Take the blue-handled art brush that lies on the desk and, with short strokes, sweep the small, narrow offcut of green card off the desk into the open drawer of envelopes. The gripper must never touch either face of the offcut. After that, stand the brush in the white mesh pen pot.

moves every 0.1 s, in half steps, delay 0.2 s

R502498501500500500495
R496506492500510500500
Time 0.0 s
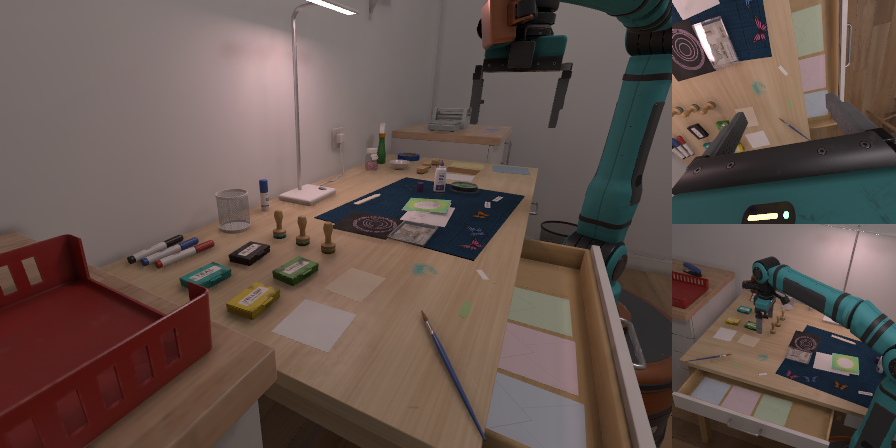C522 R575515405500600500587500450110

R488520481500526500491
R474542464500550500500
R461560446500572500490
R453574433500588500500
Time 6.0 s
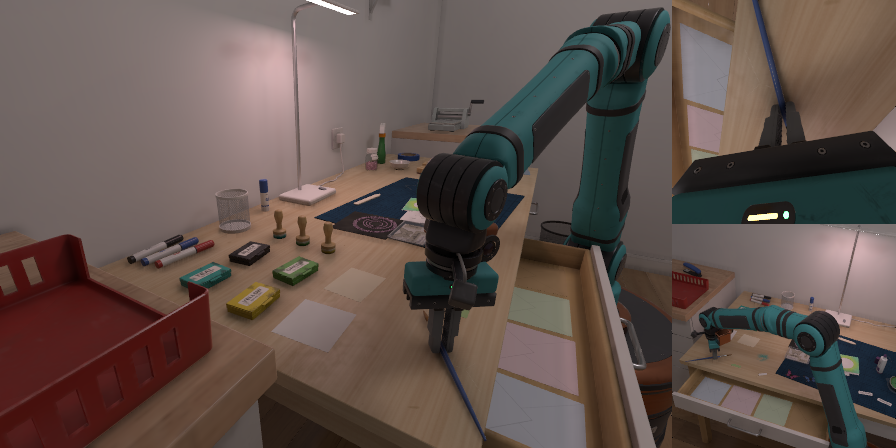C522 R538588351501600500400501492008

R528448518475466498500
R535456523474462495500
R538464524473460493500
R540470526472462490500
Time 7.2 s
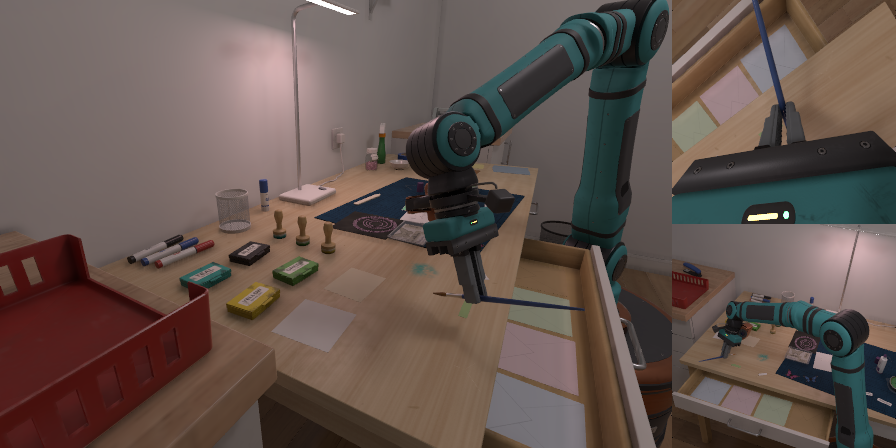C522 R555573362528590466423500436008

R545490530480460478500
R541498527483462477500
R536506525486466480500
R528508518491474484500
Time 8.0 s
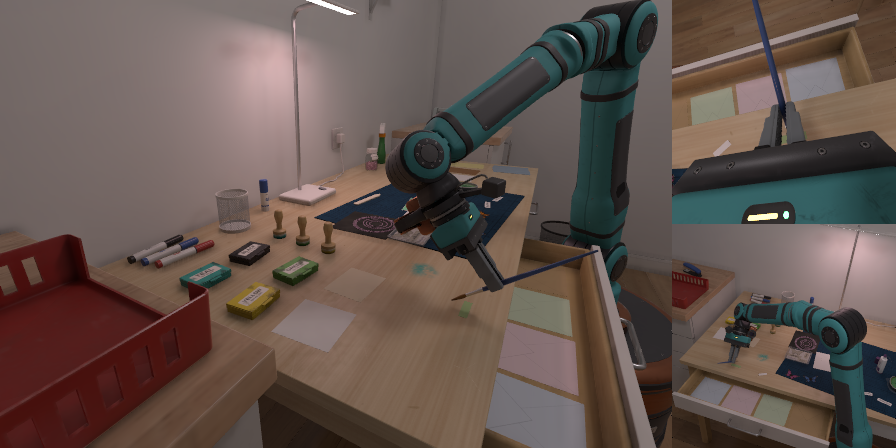C522 R565573370555577467449500414008

hold
R507508498500498500500
R515516493500496500500
R528518486
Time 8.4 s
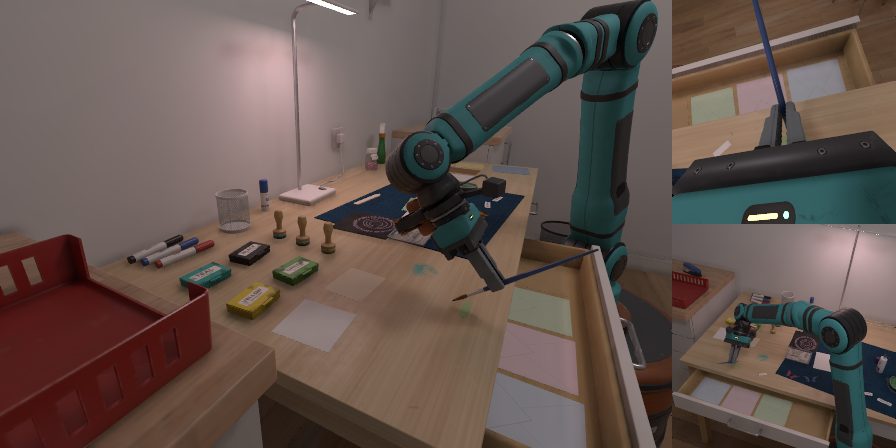C522 R565573370555576467449500414008

R539510480
R546502476
R546496476
R534490482
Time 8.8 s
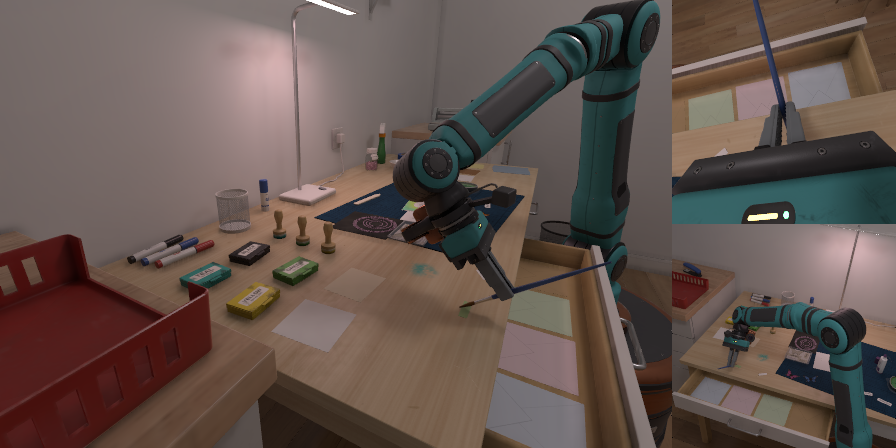C522 R570576367556577468450500413008

R520484492
R497486503
R481494512
R483504511
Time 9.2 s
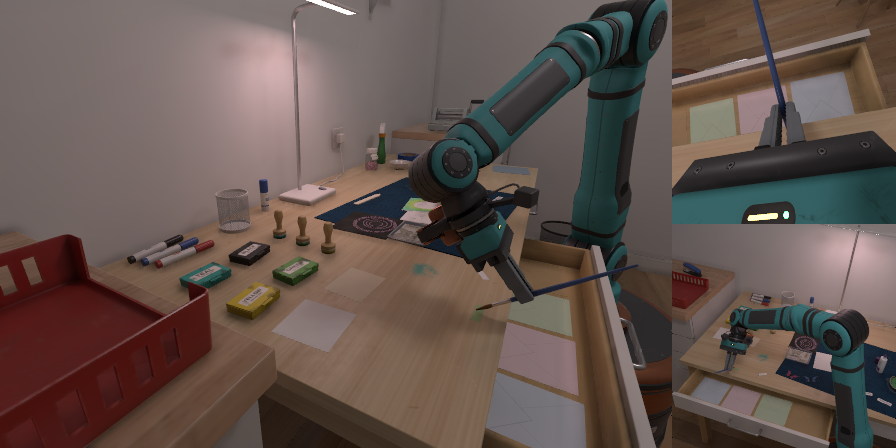C522 R574574365556577468450500413008

R497510503
R520508492
R534504482
R544500477
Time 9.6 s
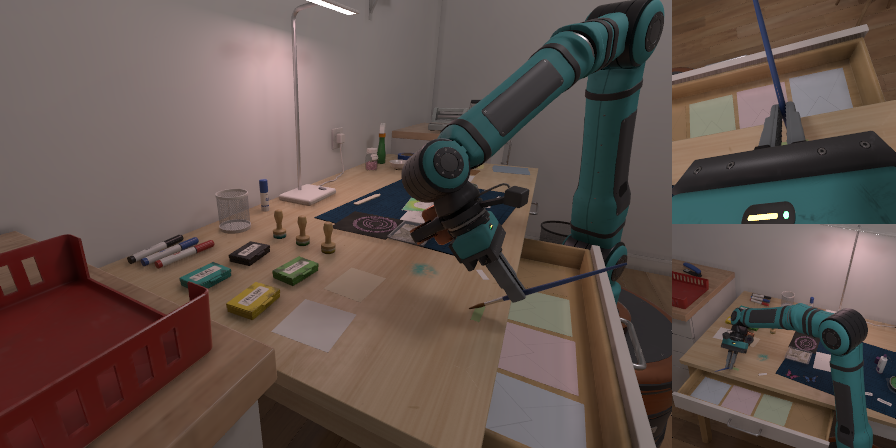C522 R572576366556576468450500413008

R545498475
R534490482
R520484490
R497486503
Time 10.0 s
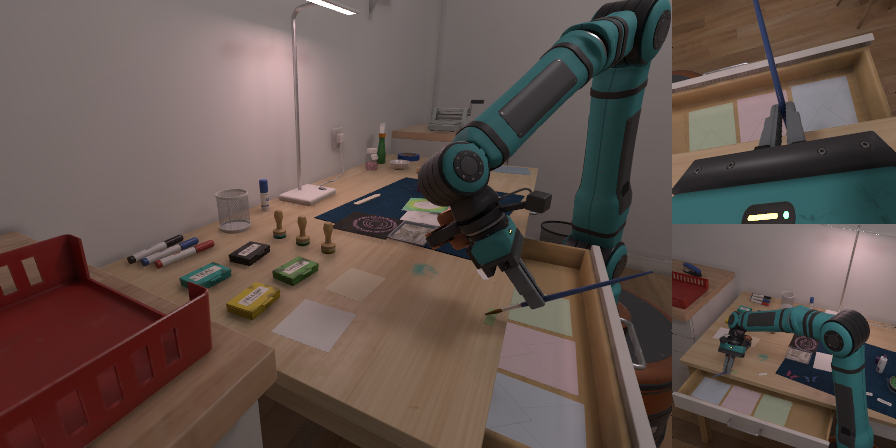C522 R579576362556577468450500413008

R481494512
R483504511
R497510503
R518510491
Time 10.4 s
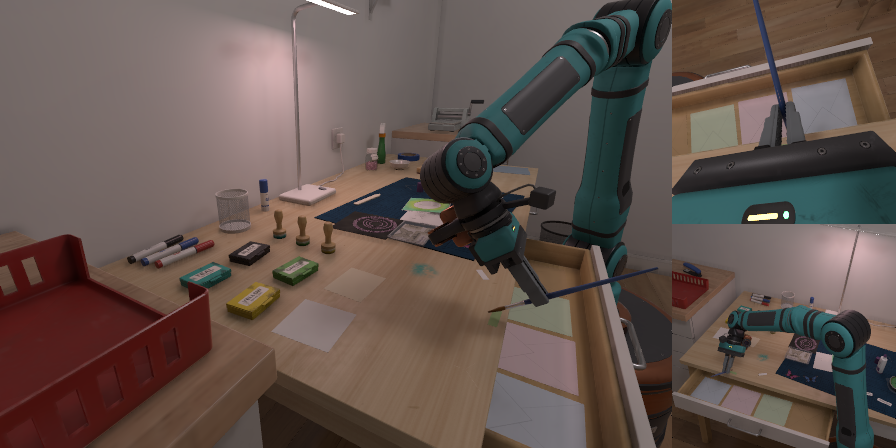C522 R577575363556576468450500413008

R534506482
R544500477
R546496476
R539480480
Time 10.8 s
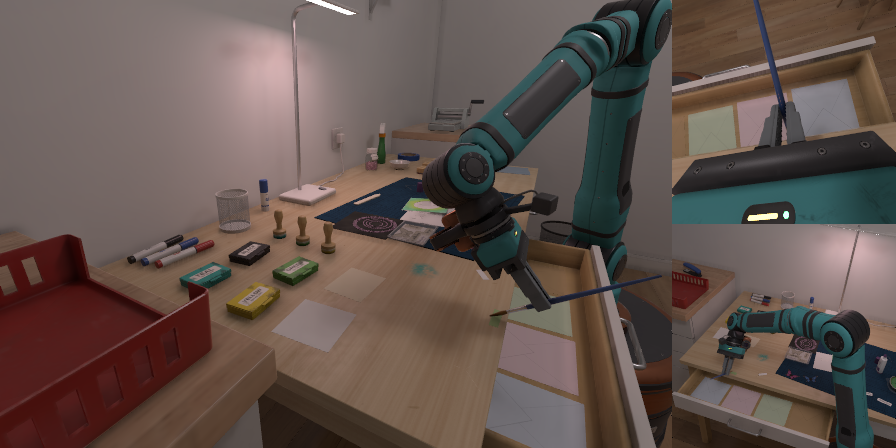C522 R581577361556577468450500413008

R528466486
R515466493
hold
hold
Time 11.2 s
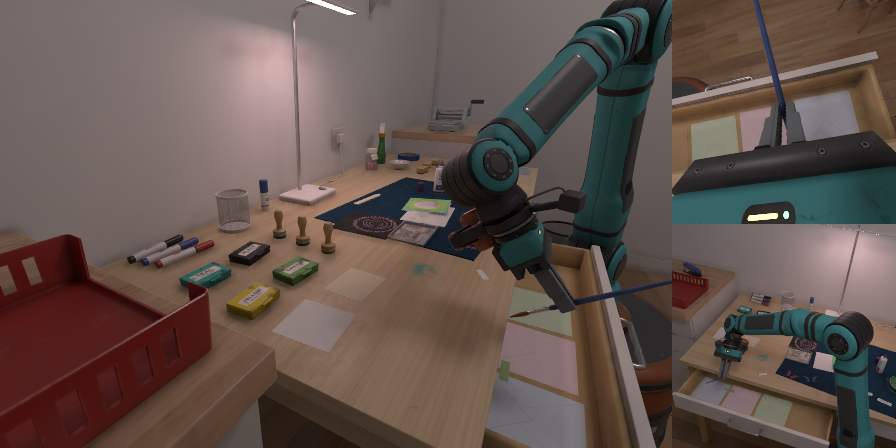C522 R586573358556577468450500413008

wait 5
R504500501
hold
hold
hold
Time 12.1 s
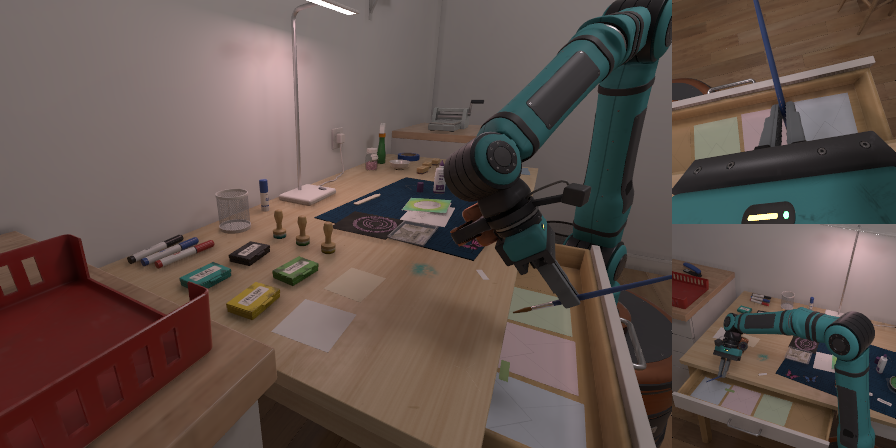C522 R586572358556576468450500413008

R484484516502496505500
R464468532506492508500
R437450552507488515500
R420440567511486518500
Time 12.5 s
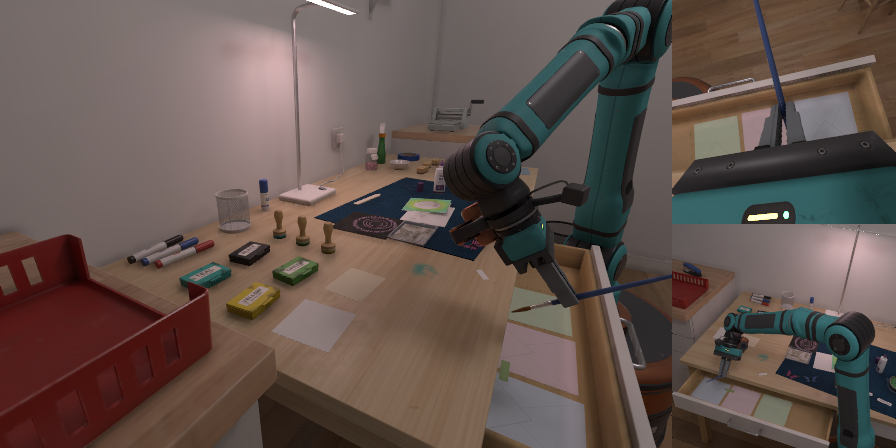C522 R584571360555578469452500412008

R408434576511484523500
R404434581511484523500
R402438582510484525500
R398444585510484525500
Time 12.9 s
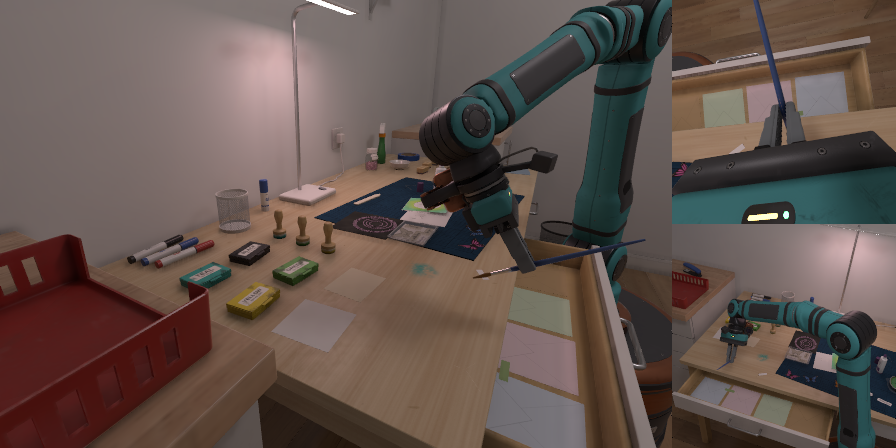C522 R570561371548585478459499409008

R396450587512482525500
R393456588512482527500
R391462587512480527500
R389466589509480529500
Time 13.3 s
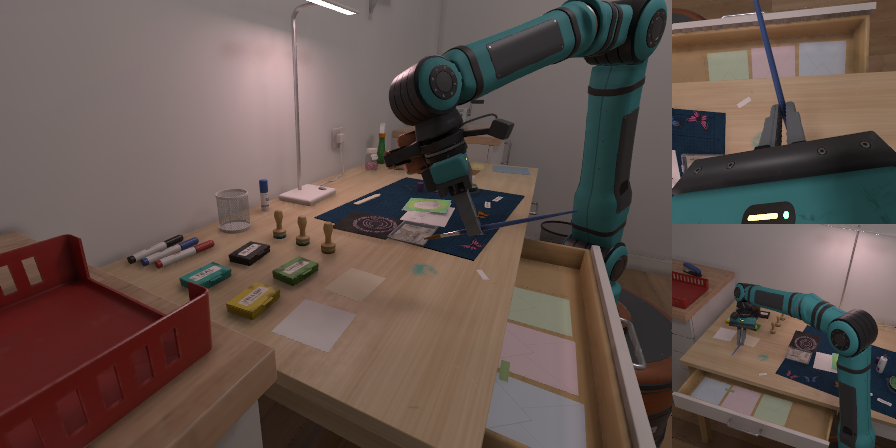C522 R552553384537592487468499405008

R388472590509480529500
R386476590507482530500
R386480592507482530500
R386482590507482530500
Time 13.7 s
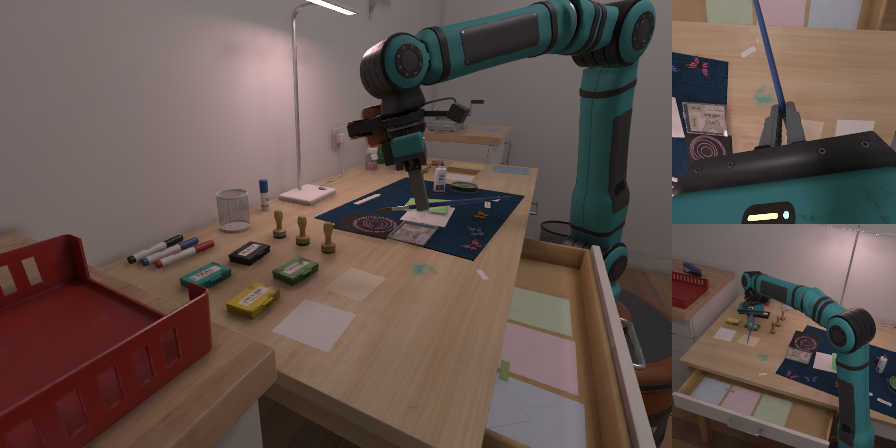C522 R534548399524597494479500402008

R386482590506480532500
R386482590504480531500
R384480589504480531500
R384480589504482531500
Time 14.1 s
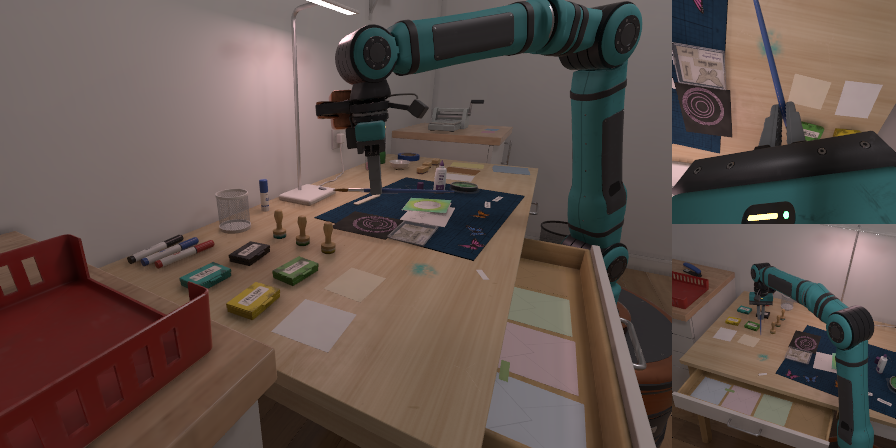C522 R515545413508600499489499401008

R384480589502482530500
R385480587502482532500
R385478587500480532500
R385478587500480532500
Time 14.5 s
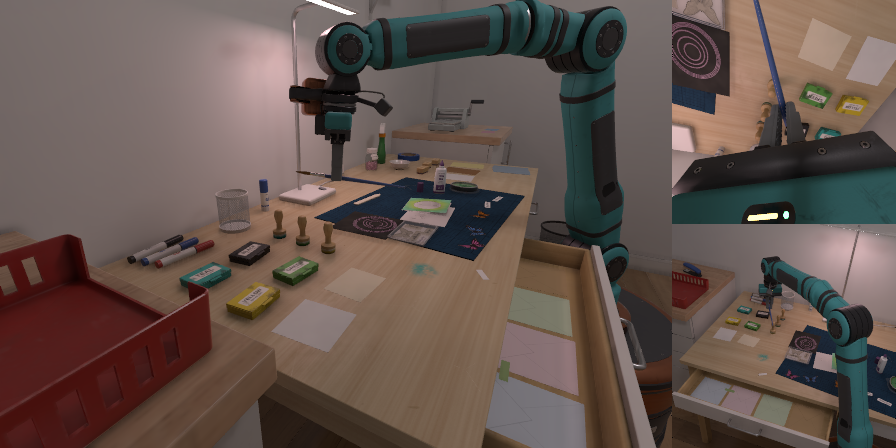C522 R495543427492600499500499400008

R385478587500480532500
R385478587498482531500
R386478585498482531500
R384478585496482530500
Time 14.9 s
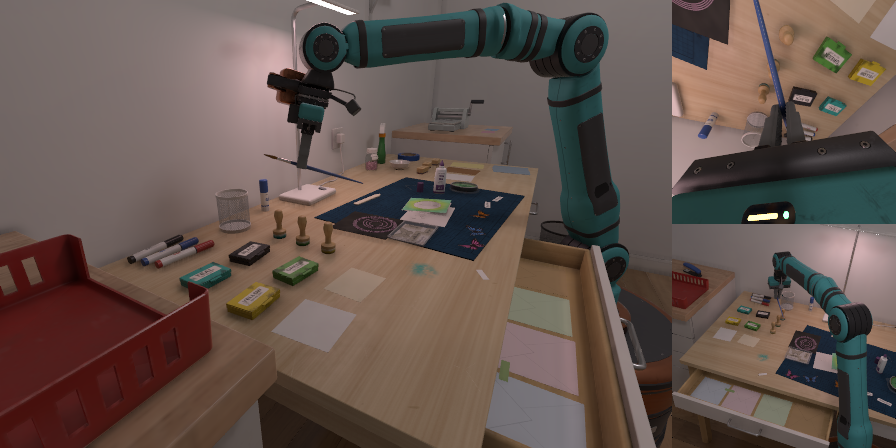C522 R476539441475597497511500401008

R386476583495480532500
R386478585495482532500
R386476583493482532500
R387476582494482530500
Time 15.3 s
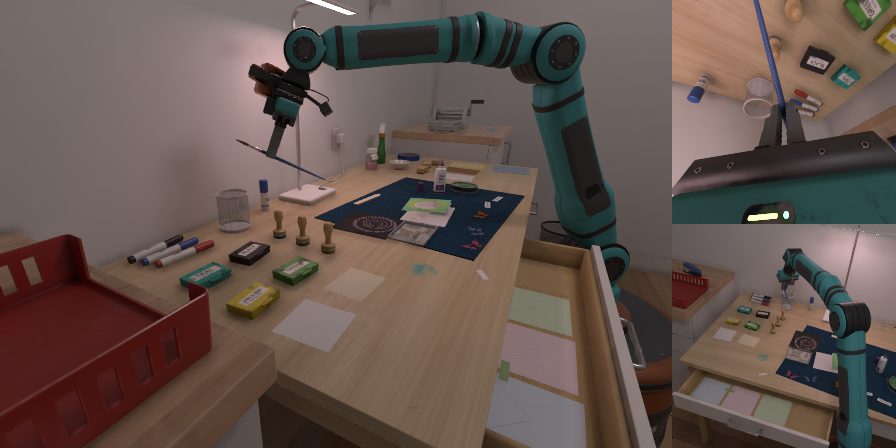C522 R455536456459591490523500403008

R400478575493482527500
R416482564494486523500
R448486541
R473490522497496509500
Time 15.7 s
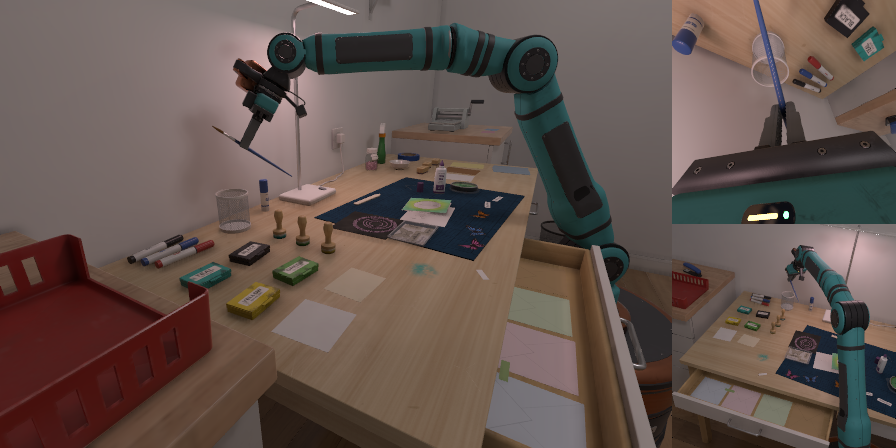C522 R440533466449584483531500405008

hold
hold
hold
hold
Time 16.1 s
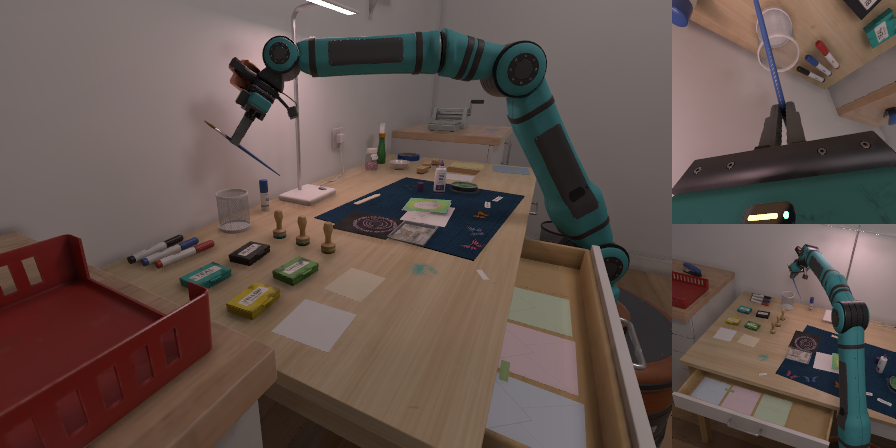C522 R436532469446582481533500406008

R489488494499500508500
R476478490495500520500
R459468484490500530500
R450462480487500538500
R446460479485500543500
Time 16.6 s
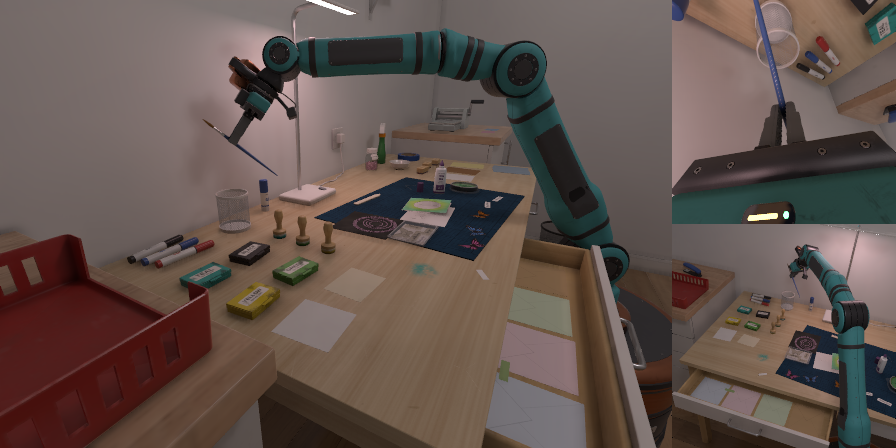C522 R433531468441579480533500406008

R446464479484500545500
R453488482487500542500
R462516487488500534500
R479552493
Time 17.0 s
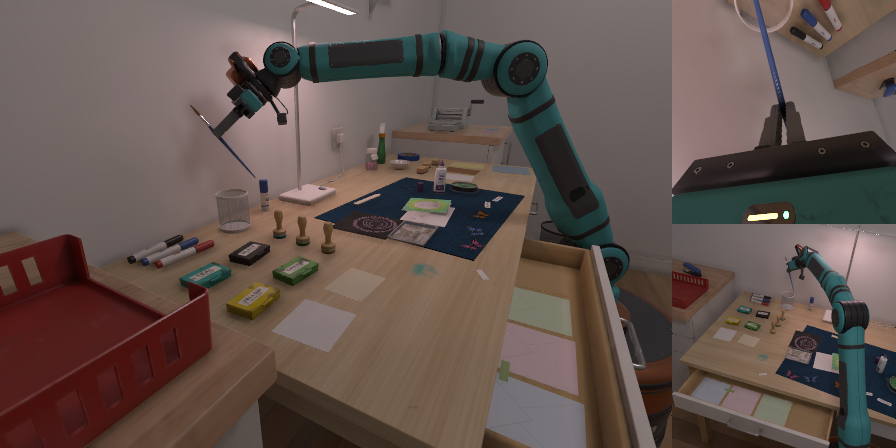C522 R424526464425561474533500406008

R492572499497502509500
R503584503
R508588503501500498500
R508590501501500496500
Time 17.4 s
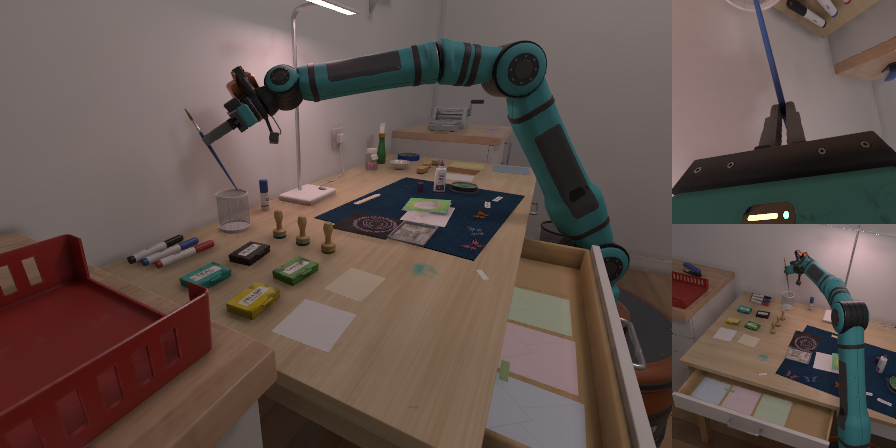C522 R420534463419551472533500406008

R508588503502500494500
R508574501
R508558503
R506534502501500498500
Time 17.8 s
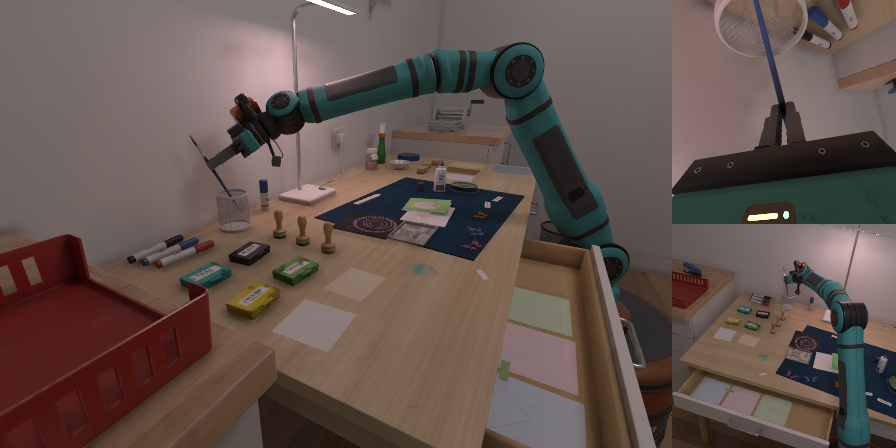C522 R421549463420553472533500405008

R504516501
hold
hold
hold
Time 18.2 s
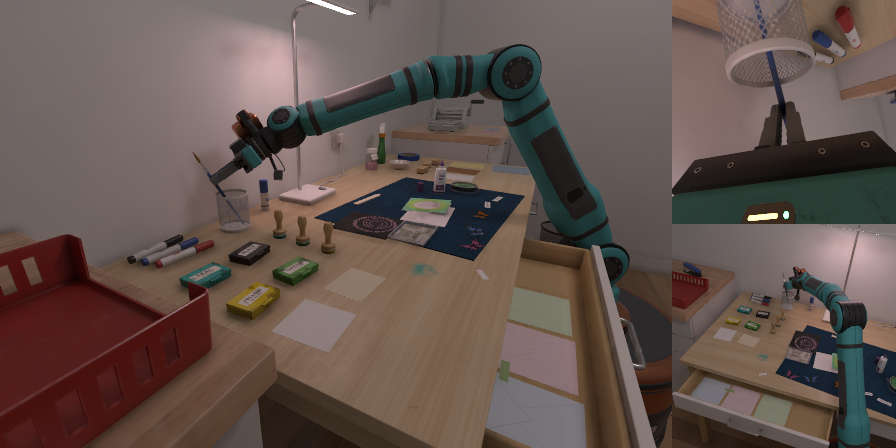C522 R422555463420554473533500405008

R502496501500500500518
hold
hold
hold
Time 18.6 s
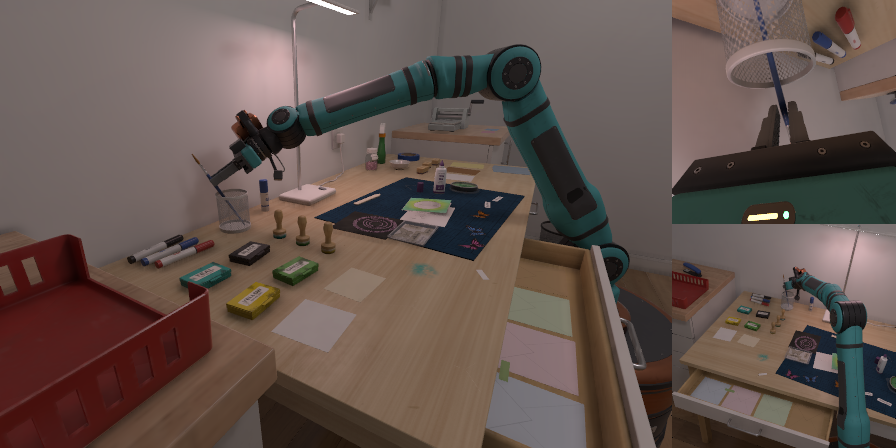C522 R421555463420554473533500405026

R511490504500500500503
R529478508
R548456514500500500505
R565434520
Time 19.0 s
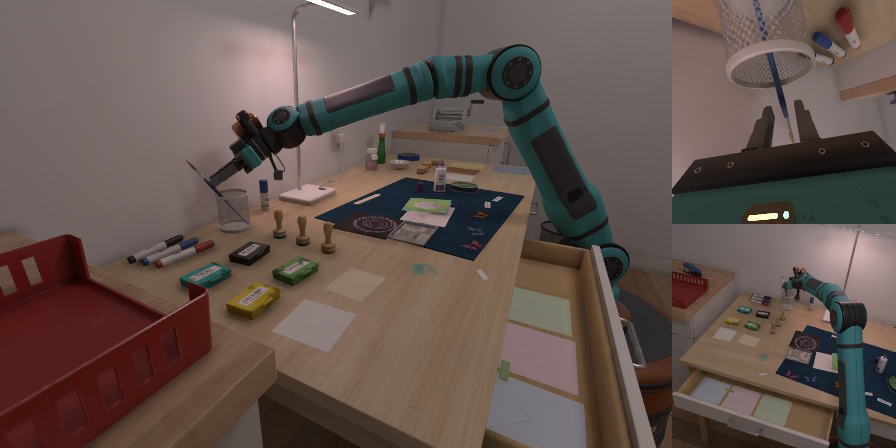C522 R423555464420554473533500405029

R574420526500500500504
R576410526
R570414524
R561424519
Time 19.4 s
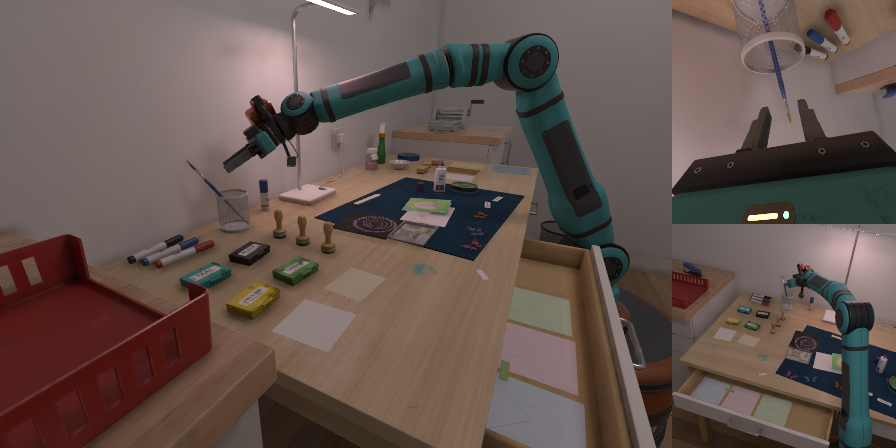C522 R433544467420554473532500405038

R544446513
R527468507
R511484504500500500503
R506492502
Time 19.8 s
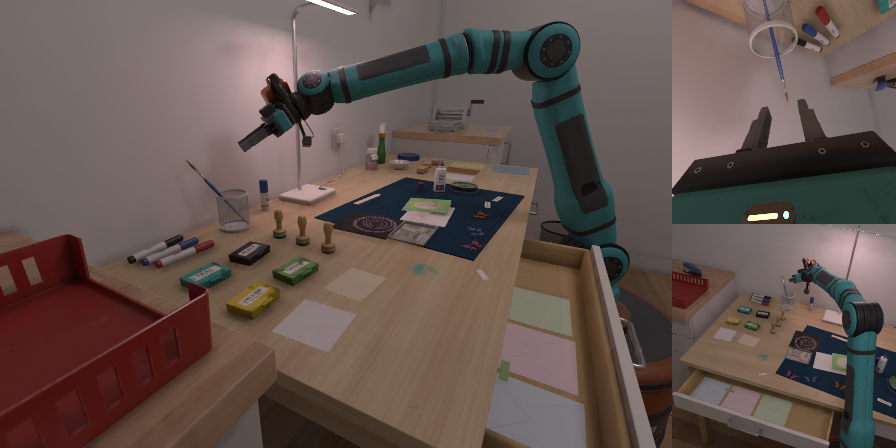C522 R441534470420554473533500405038

R504494501
hold
hold
hold
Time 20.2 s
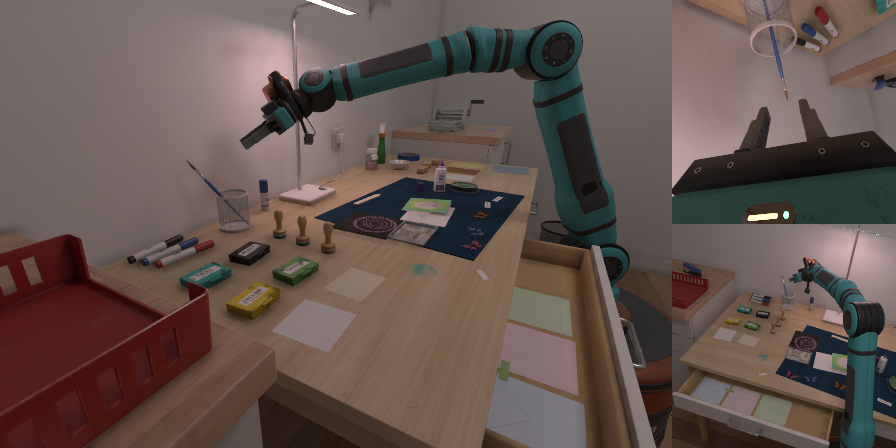C522 R442533470420554473533500405041

hold
hold
hold
hold
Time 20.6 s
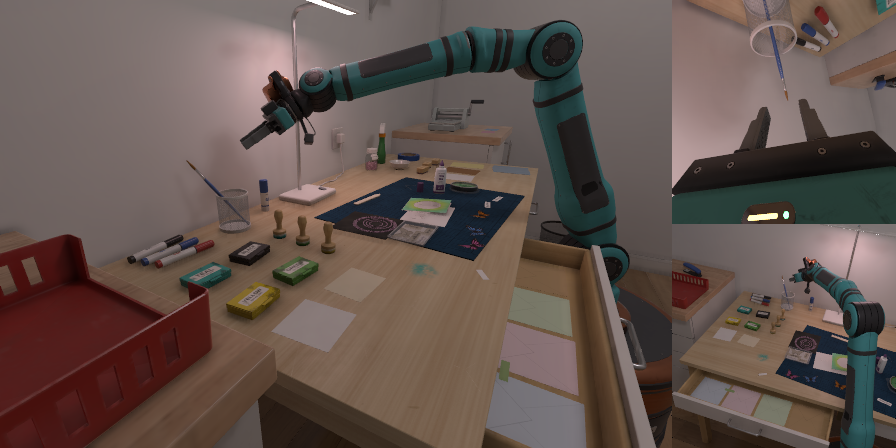C522 R442533470420554473533500405041

hold
hold
hold
hold
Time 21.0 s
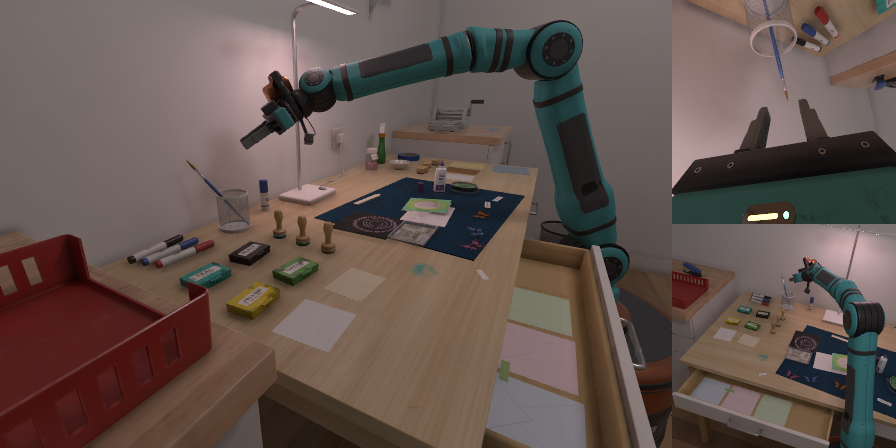C522 R442533470420554473533500405041

done
